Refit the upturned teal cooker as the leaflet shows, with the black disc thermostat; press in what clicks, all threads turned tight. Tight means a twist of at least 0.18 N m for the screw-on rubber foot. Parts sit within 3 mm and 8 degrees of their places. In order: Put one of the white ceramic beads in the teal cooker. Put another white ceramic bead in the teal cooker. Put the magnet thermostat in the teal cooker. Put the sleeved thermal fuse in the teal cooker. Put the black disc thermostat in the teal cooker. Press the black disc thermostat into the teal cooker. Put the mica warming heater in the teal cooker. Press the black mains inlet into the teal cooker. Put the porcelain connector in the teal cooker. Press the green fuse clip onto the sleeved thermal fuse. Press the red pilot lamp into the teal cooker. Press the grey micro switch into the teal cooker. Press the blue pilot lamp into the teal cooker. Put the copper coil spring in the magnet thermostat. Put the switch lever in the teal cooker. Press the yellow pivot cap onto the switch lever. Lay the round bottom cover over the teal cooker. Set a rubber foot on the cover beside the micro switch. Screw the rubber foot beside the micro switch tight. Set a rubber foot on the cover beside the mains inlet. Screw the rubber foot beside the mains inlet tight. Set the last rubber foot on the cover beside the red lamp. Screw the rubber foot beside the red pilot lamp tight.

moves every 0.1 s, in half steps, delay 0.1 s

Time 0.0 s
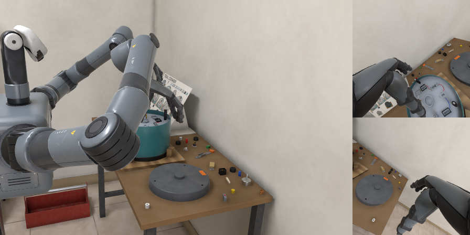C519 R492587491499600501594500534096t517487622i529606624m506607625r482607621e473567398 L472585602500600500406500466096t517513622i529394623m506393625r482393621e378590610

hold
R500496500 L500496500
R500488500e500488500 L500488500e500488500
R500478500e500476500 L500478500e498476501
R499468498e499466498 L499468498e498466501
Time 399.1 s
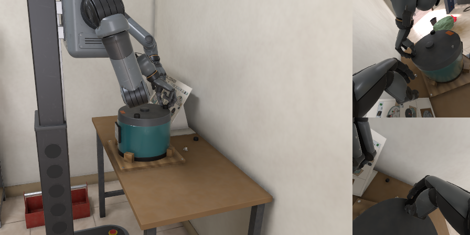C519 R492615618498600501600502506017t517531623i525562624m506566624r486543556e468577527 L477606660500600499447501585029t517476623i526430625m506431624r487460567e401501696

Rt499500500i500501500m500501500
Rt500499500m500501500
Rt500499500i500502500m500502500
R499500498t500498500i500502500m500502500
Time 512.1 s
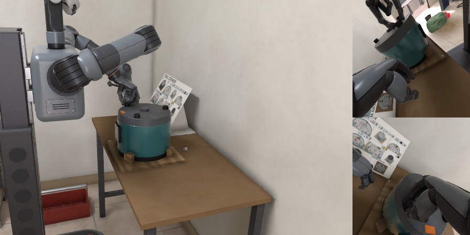C519 R446615623498600500597502526027t511524622i525566624m506567624r486542557e476533550 L442646668500600500447500585029t517476623i526430625m506431624r487460567e361546681

R499498498500456500500t500501500
hold
Rt502500501i500501501m500501501r500499504
Rt505499501i500502501r500498510
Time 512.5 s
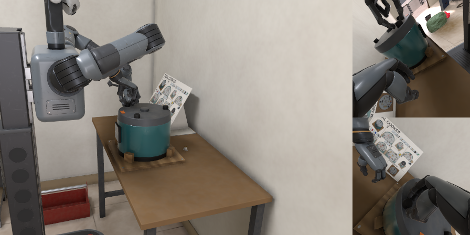C519 R446615622498600500590502544026t512524622i525567624m506568624r487542558e478532545 L442646668500600500447500585029t517476623i526430625m506431624r487460567e361546681

R500500500500500500500t505504501i500497501m500496501
R502500499i500495500
Rt501500500i499494500m500495500
Rt501506499i500497499m500498499
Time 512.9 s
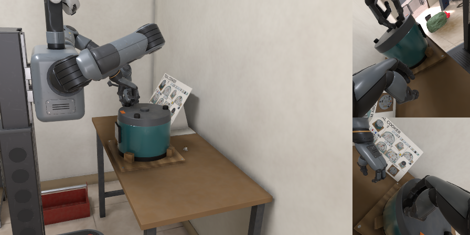C519 R446615622498600500590502544023t516525624i525564625m506564625r487540567e479532545 L442646667500600500447500585029t517476623i526430625m506431624r487460567e361546681

Rt502521494i499491497m500492496r500500498
Rt503528491i499488496m500490495r500500497
Rt503524492i499490496m500493496r500500497
Rt504527491i499487495m500493497r500500497
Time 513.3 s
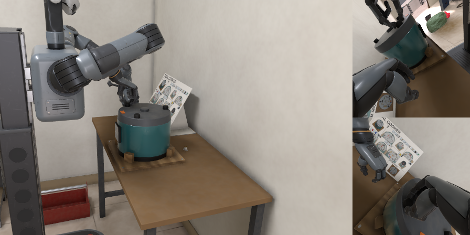C519 R446615622498600500590502544017t516528623i525563625m506560623r487541564e478532545 L442646667500600500447500585029t517476623i526430625m506431624r487460567e361546681

R503500501500520500500t504530489i499485495m500491496r500500497
R503500501500546500500t505533486i499483494m500489495r500500497
R503500501500560500500t506535485i499482493m500488494r500500497e473506543
R503502501500564500500
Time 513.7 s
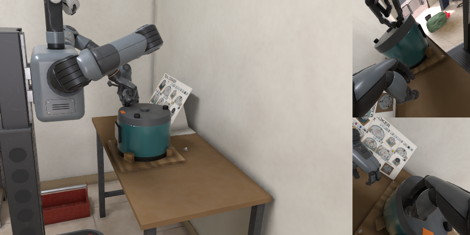C519 R446615622497600500598503518016t512529623i525562624m506560623r487541560e475533551 L442646668500600500447500585029t517476623i526430625m506431624r487460567e361546681

R503500501500546500500t510534485m500488494r500501497
R503500501500520500500t512533486i499484494
hold
Rt513531488i499486495m500490495r500501499
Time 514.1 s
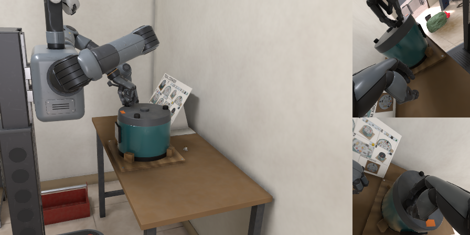C519 R446615622497600501600503498014t510530622i525561624m506559623r487542557e473534555 L442646667500600500447500585029t517476623i526430625m506431624r487460567e361546681

Rt514529489i499487495m500491495
R503500501500508500500t514528490m500492496r500501499
R503500501500518500500t514527490i499488496
R502500503500524500500m500493497
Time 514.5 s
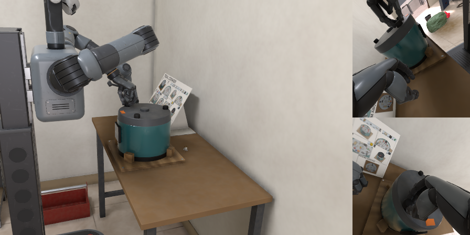C519 R446615622498600501600503492014t512529623i525562624m506558622r486543556e473535556 L442646667500600500447500585029t517476623i526430625m506431624r487460567e361546681

R502502503500524500500m500494497
R503502505502518499500
Rt512524492i499488496
Rt506511497i499495498m500497499
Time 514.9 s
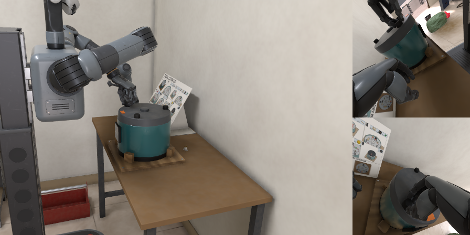C519 R446615622498600501598502481015t512529623i525562624m506558622r486543556e471535557 L442646667500600501447500585029t517476623i526430625m506431624r487460567e361546681

Rt500499500i500501500m500501500
hold
R502500503t501499500i500502500m500502500
Rt502499500i500503500m500503500
